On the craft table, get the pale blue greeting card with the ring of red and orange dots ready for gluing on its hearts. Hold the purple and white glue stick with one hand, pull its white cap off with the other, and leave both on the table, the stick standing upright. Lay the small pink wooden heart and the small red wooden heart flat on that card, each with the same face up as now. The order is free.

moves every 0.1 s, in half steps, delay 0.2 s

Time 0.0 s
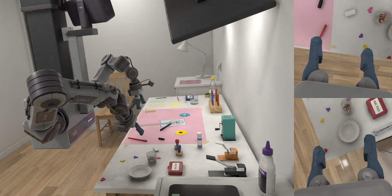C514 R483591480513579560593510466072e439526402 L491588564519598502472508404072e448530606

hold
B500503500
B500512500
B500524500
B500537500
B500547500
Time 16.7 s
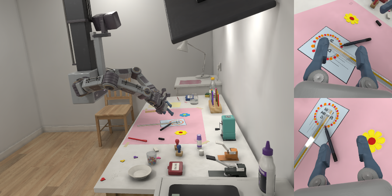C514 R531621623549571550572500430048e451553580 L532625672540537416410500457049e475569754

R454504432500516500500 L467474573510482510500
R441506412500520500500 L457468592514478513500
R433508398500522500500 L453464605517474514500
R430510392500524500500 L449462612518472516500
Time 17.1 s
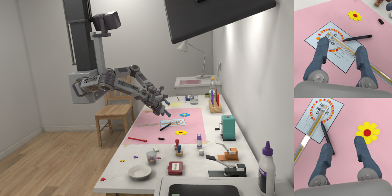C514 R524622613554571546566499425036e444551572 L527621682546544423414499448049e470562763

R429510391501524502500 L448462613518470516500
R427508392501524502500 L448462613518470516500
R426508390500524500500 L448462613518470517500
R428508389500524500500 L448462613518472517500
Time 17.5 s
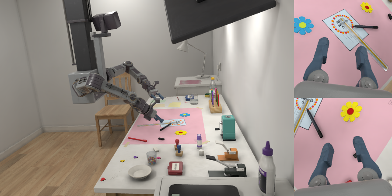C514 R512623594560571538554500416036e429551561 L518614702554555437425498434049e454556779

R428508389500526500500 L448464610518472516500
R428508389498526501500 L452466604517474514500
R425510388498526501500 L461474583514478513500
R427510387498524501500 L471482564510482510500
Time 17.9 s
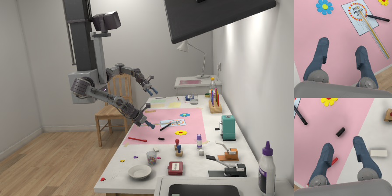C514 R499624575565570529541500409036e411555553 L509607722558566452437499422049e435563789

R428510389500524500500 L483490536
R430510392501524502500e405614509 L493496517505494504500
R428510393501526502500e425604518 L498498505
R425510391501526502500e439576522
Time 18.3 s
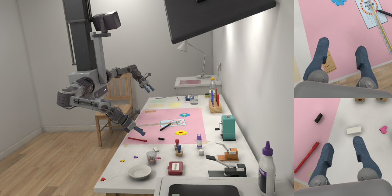C514 R486626556569570519527499404036e391571551 L505605730559570459443500418049e430569790

R423510387501526502500
R422510385499526503500
R424510386498526501500
R425508388498526501500
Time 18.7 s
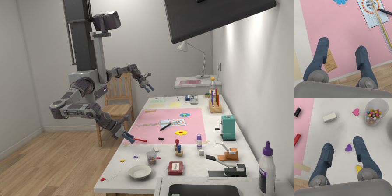C514 R473627537570571509512500401036e382582555 L505605730558571460444500417049e431568790

R425510388500526500500
R424512386500528500500
R425520388500528500500
R426530390498528501500
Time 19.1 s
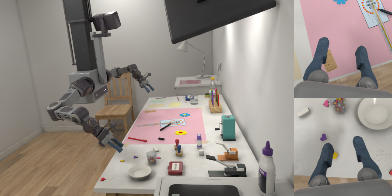C514 R460629518571570498497501400036e378583556 L505605730558571460444500417049e431568790

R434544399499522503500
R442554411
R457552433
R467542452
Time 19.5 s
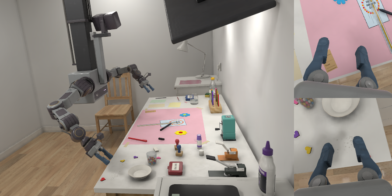C514 R449636500570571490485501401036e382580555 L505605730558571460444500417049e431568790

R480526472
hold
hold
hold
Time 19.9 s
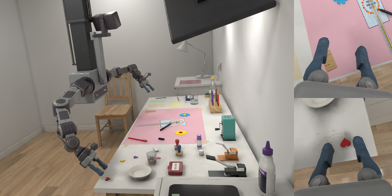C514 R445642495570571489484501401036e387579553 L505605730558571460444500417049e431568790

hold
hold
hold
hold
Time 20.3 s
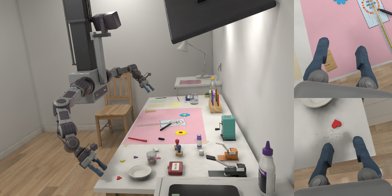C514 R445642494570571489484500401036e387579553 L505605730558571460444500417049e431568790

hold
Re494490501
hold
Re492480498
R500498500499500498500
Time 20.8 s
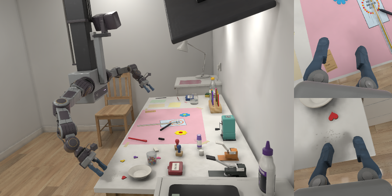C514 R445642494569571489484500401036e386577553 L505605730558571460444500417049e431568790

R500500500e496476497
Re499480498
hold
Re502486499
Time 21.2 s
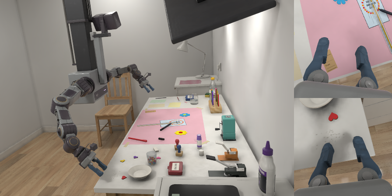C514 R444642494570571488483500401036e386574553 L505605730558571460444500417049e431568790

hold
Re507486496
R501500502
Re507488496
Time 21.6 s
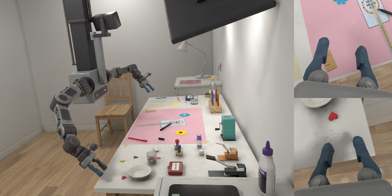C514 R445641494570571488483500401036e386572552 L505605730558571460444500417049e431568790

R513500502
R535500501
R564500501e549502494
R594500501e569510497
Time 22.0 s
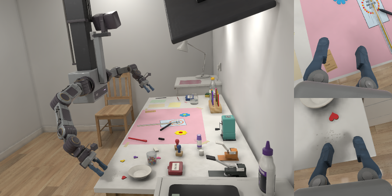C514 R447642494570571488483500401036e389570552 L505605730558571460444500417049e431568790

R601500502e575516500
R590502503e566518505
R564502504
R531502503500500500500
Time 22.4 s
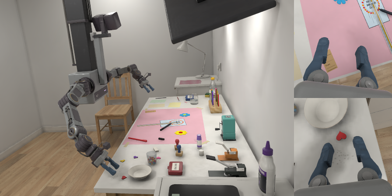C514 R463641494570571488484500401036e401572551 L505605730559571461444500417049e431568790

hold
hold
hold
hold
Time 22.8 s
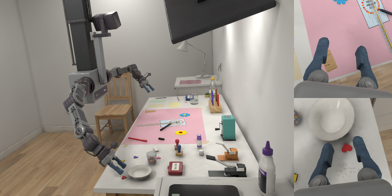C514 R467642495570571489484500401036e404574552 L505605730558571460444500417049e431568790

hold
hold
R499500498
hold
R501500497
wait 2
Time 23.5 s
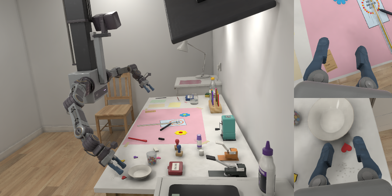C514 R467642495570571488484500401036e404574552 L505605730558571460444500417049e431568790

hold
R504514500500500500480
R511528499
R515534499
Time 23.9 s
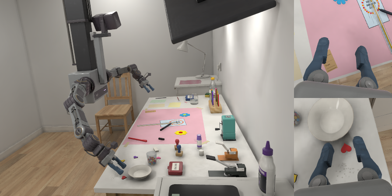C514 R467642494570571488484500401036e405575552 L505605730558571460444500417049e431568790

R513532500
R512526498
R510524497
R510522497
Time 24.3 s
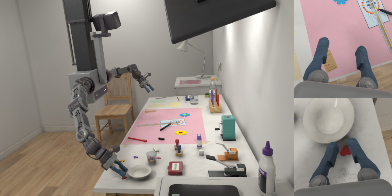C514 R469647494570571489484500401016e410583555 L505605730558571461444500417049e431568790

R504520500
R501516502
hold
hold
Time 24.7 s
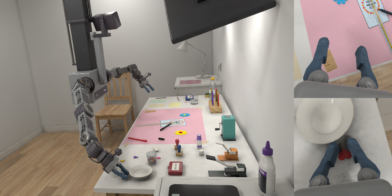C514 R471650494570570489484500401016e415590558 L505605730559571461444500417049e431568790

hold
R493504499499500503494
R481504503
R471504505
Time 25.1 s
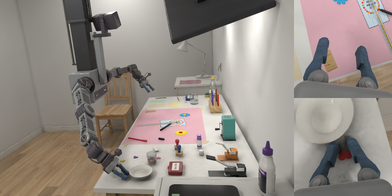C514 R471650494570570489484500401016e415590558 L505605730559571460444500417049e431568790

R460504506
R464504506
hold
hold
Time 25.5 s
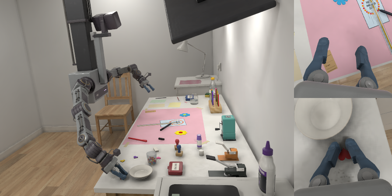C514 R467650494570570488484500401010e408585555 L506605730558571460444500417049e431568790

hold
R496504505501500502503
hold
hold
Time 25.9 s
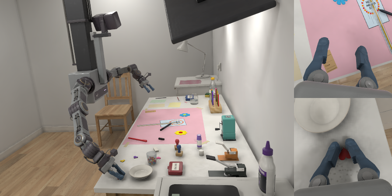C514 R466650494570570488484500401010e408584554 L506605730559571460444500417049e431568790

hold
R480502504500500500500
R462500505
R440500507
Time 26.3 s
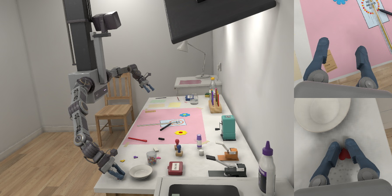C514 R465650495570571488484500401010e407584554 L506605730559571460444500417049e431568790

R428500510
R425500513
R428500514
R438500511
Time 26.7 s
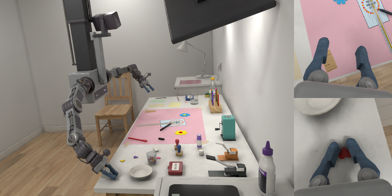C514 R454650496570570488484499401013e399577552 L505605730558571460444500417049e431568790

R452500508
R473500505
hold
hold
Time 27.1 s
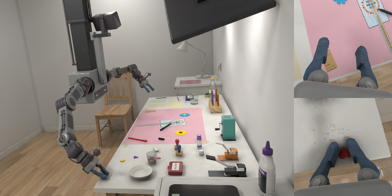C514 R445650498570571488484500401013e393574552 L505605730558571460444500417049e431568790

hold
R500500500
hold
R497500499
R494500501
R489500501
R486500503
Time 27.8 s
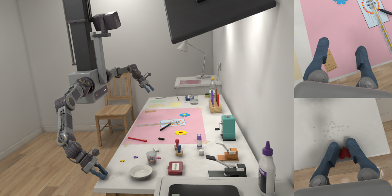C514 R445650498570571488484500401013e393574552 L505605730558571460444500417049e431568790

R487500500
R491500500
R499494498
R504482500
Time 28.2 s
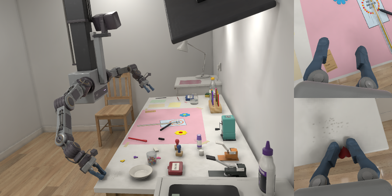C514 R442650498570571488484500401013e392574552 L505605730558571460444500417049e431568790

R501476502496496500505
R489480504488486502500
R475488504480478504500
R466492505472472506500
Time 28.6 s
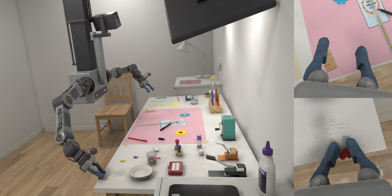C514 R442647498570570488485498401013e388570552 L505605730558571460444500417049e431568790

R463492507469468506500
R463492507469468506500
R472494506460458506500
R484498504439438510500
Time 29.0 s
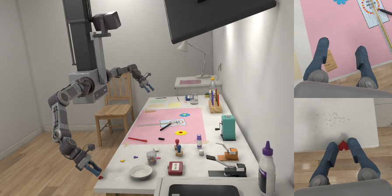C514 R437646499570571488502481402018e384568552 L505605730558571460444500417049e431568790

R494500501420418512500
R498500501410408515500
R500504500418418513500
R500512500441440509500
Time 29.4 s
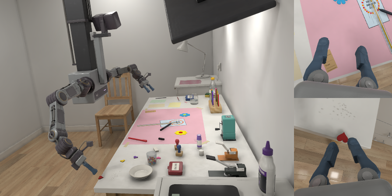C514 R434645499570571488539449424018e384567552 L505605730558571460444500417049e431568790

R500520500460458506500
R500524500467468507500
R501526502469470506500
R503524501471472505500
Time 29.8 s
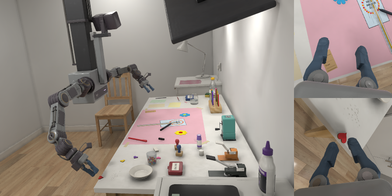C514 R434647499570571489564431465018e386570552 L505605730558571460444500417049e431568790

R506518499479478503500
R514512497488486502500
R520506496
R525502496
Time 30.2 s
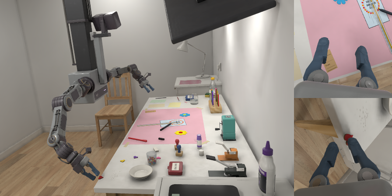C514 R434651499570571488569429487018e390575552 L505605730558571460444500417049e431568790

R521500497
hold
R506500499
hold
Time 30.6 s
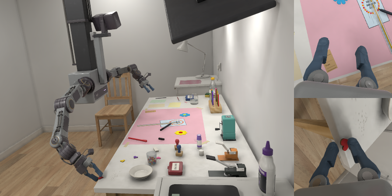C514 R438651499570571489570429489018e392575552 L505605730558571460444500417049e431568790

hold
hold
hold
R498502501
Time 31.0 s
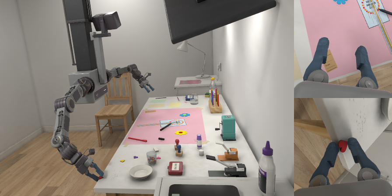C514 R439652499570571489570429489018e392575552 L505605730558571460444500417049e431568790

R500504500500500500482
hold
hold
hold
hold
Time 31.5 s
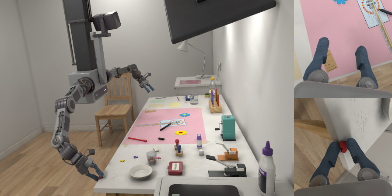C514 R438652499570571489570429489008e392576552 L505605730558571460444500417049e431568790

hold
R500500500
R499492498
R498480501
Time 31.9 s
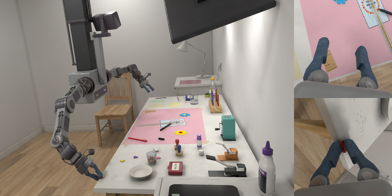C514 R438651499570570489569429489005e392576552 L505605730558571460444500417049e431568790

R498466501
R501454506
R528448526
R558450548500494500500
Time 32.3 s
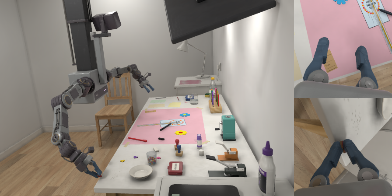C514 R438646499570571488570429488002e386569552 L505605730558571460444500417049e431568790

R579464578500492500500
R580480597501490502500
R574492610501490502500e495480503
R570498617501490502500
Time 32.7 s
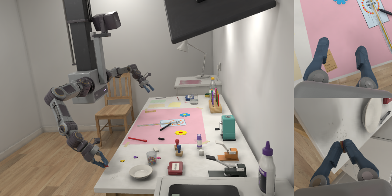C514 R449640510570571490570429491002e380562553 L505605730559571460444500417049e431568790

R567500619500490500500
R563500620500490500500
R561500621501490502500
R563500620501492502500
